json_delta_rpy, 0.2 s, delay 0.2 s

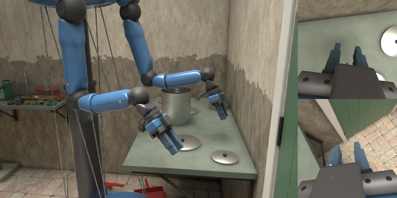R 529 -253 171, 67 -6 -74, -8 -100 0, 30. L 586 243 132, 40 1 -92, 1 -100 -1, 30. Base. Camera 829 -1001 584, -45 85 -28, 88 47 -3

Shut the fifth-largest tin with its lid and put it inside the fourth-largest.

{"left": {"position": {"x": 11.9, "y": -44.2, "z": -5.9}, "rotation": {"roll": -0.2, "pitch": -0.1, "yaw": -4.7}}}
